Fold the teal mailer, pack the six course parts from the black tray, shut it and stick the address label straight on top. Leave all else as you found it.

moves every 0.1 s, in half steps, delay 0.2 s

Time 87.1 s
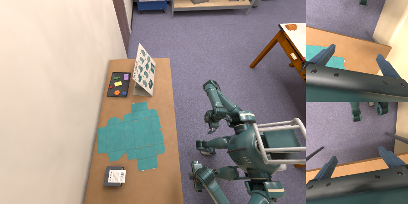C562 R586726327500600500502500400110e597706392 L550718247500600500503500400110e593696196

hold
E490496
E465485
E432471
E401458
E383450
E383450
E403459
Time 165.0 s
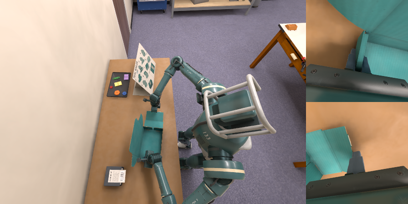C562 R494767372500600497514503599000e536680426 L473775273458591504511501599009e523711202

R494486460488500501500
R496498474
hold
hold
hold
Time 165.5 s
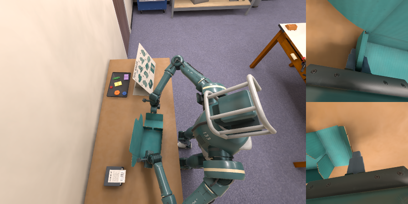C562 R493761365499599489514511598000e536679426 L473775273458591504511501599009e523711202

R497512484470498504500
R497514478440498506500
R497520484428500508500
R495522488432502510500
R495536488440502508500
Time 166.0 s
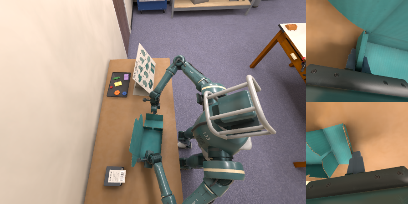C562 R493764362496590458511543590000e546685432 L473775273458591504511501599009e523711202

R495548488450502507500
R497550488466502506500
R497542484482500503500
R497512480
R495482480498500500520e492490498
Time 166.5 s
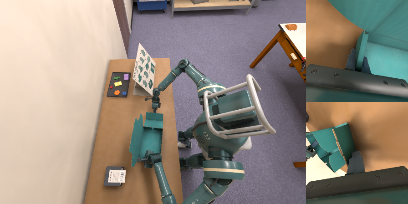C562 R492773360490568428509573568000e552698433 L473775273458591504511501599009e523711202

R495466484e494478502
R497462484498500500540
R497468478492500500540
R494472470484500501537
R494480466484498501500
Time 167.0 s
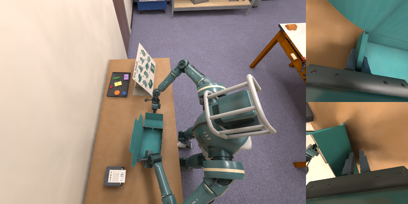C562 R492768356490566426509575566023e552695433 L473775272458591504511501599009e523711202

R494482462486500503500
R491484456494504504500
R489482453502508506500
R487482453508510506500
R485484453510512505500
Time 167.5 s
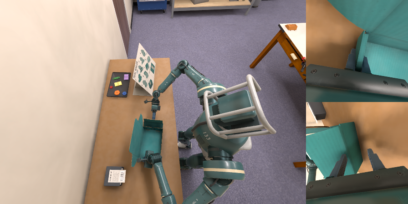C562 R490762347487558420507581558055e549697432 L473775272458591504511501599009e523711202

R483484453514512507500
R481484457521514509500
R480490465521512509500e427408454 Le510512497
R484496473516508505500e437422450
R491502477514504501500e458458462 L494522500
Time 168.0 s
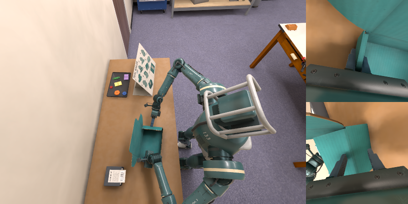C562 R486758335474567431509573568055e536681425 L473775272458591504511500599009e523711202

R489504477516506503500e474502475
R481512479528508506500e477528479
R475522485541512510500e464528464
R471530490549512511500e448516443
R472536494551512511500e442508427
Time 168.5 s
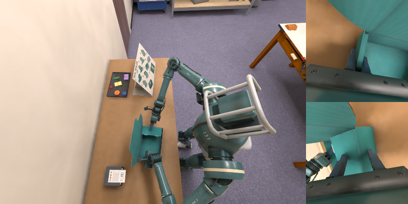C562 R483758330466577447509559580055e527679417 L473775272458591504511501599009e523711202

R474540500551510513500
R476542501551508515500
R482540501553504511500
R486536503552502503486e456500402
R492524506536500498500e472494434
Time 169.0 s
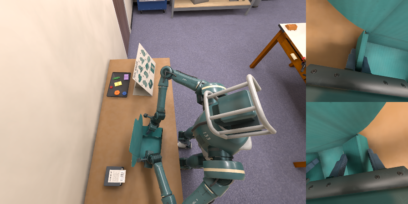C562 R477767328453588488513520597055e513682396 L473775272458591504511501599009e523711202

R497512512516500499490
R499506514502500500490
R499506516498500498490
R499504518500500498490
R499504520500500500469
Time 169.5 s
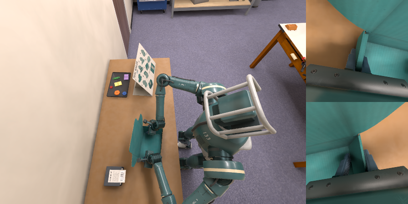C562 R477771331453588506513500599031e510681389 L473775272458591504511501599009e523711202

R499504518
R499502512
R498502506
hold
hold
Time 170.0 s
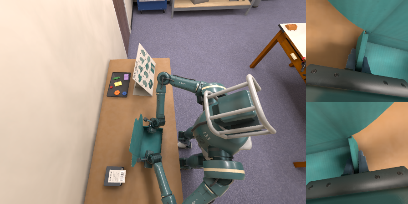C562 R477771334453588506513500599009e511681392 L473775273458591504511500599009e523711202

R498502504
hold
hold
hold
R498504504
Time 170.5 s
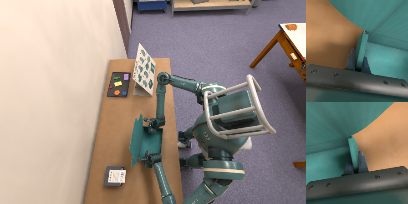C562 R477771334453588507513500599008e511681392 L473775273458591504511500599009e523711202

hold
hold
R498516504500500498507
R498526504
R498534504
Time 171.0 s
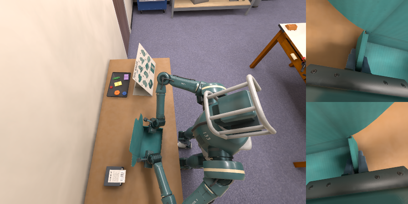C562 R477771334453588507513500599008e511681392 L473775273458591504511500599009e523711202

R498540504
R498544504e498522492
R498548504e497524490
R494502500500500500507e500502500 L496504500500500498500
hold
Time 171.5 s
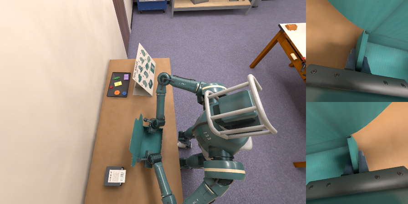C562 R477773334455589507514500599009e511682391 L473775273458591504511500599009e523711202

hold
hold
hold
R500514502500500502514 L502500498500500500517
R502528502500500502506 L504494498
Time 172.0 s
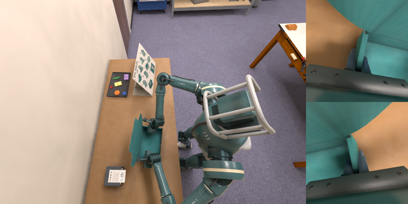C562 R477773334455589507514500599009e511682392 L473775273458591504511500599009e523711202

R504530504 L502488502
R504528506502500504495 L500482504500500500514
L506462506500500496500
R502526508502500508497 L514438503499500490500
L520426499499500484500
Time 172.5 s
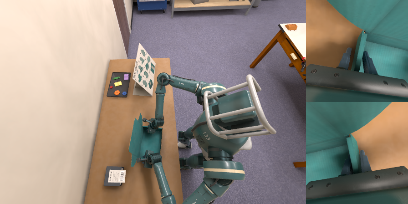C562 R477774333457590505514501599018e511683392 L474772273459591504511501599036e522709201

R500522508502500508509 L524426497499498478500
R500506506 L524426495496498474500
R500488506 L529428488496502474500
R500482502 L546438459497514478500
R500476498502500508510 L566446426495526482500
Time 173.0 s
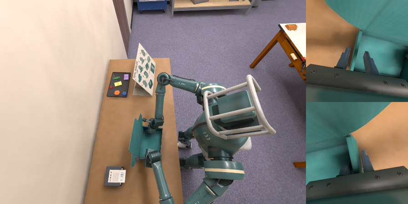C562 R477773334458591505514500599026e511682393 L479752272474597503510500599036e520701200

R508458494500500498500e500466500 L575452407495532484500e574454423
R514436493499498488500 L577454407495532484500e582454429
R520426497497498482500 L575454409495532484500e588456437
R524426501497500478500 L577454409493534484500e595458442
R526428502498500474500 L577454409493534486500
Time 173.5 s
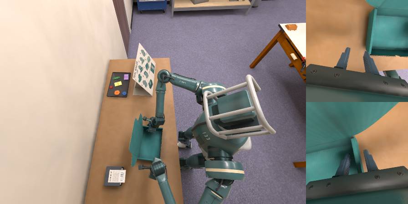C562 R479762333461592505513500599036e512673395 L497738252490599503534501594036e538689183

R531430508498496474500 L571458414495530486500
R545442543503472478500 L545472443497520490500
R561456582505446484500 L519490479
R568466604505434488500
R568468606507430490500
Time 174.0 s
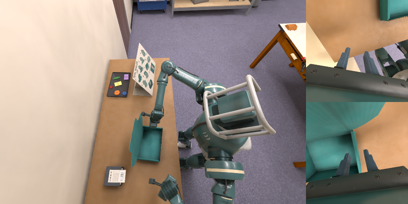C562 R489744339480598502499498600036e522663408 L512728233500600501555500583036e558682174

R570466604507428490500
R570466604507428490500
R571468608507428490500
R569468608509430489500
R568466606509430489500
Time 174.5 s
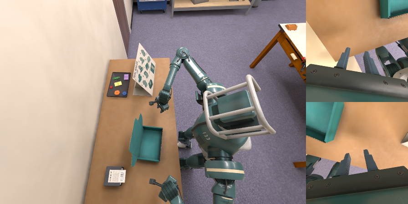C562 R509734369491600497435496575036e553666434 L512728234500600500555500583036e557682174

R564468598509434489500
R542482564506456492500
R516494525
hold
hold
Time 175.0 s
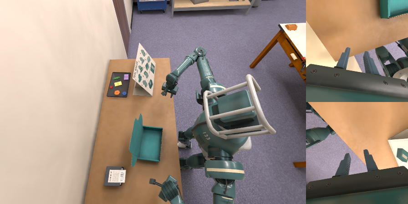C562 R522728388498600499408499540036e576676441 L513728234500600500555500583036e557682174

hold
hold
R500502502 L500500498
L502498498
R500500502
